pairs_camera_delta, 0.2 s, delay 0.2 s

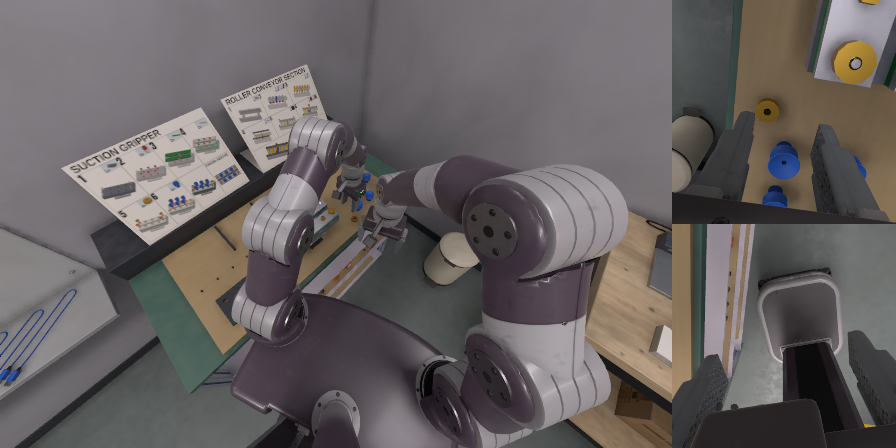R 123 51 649, 0 56 83, 92 32 -21, 94. L 50 -74 836, -1 56 83, -71 -59 39, 44. Base. Camera 1631, 0 -55 -83

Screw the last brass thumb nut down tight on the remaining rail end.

L: position x=+24 y=+22 z=+43 rotation rx=+0.5 ry=-21.7 rz=-32.7 | base forward=+0 left=+0 turn_left=+0.0
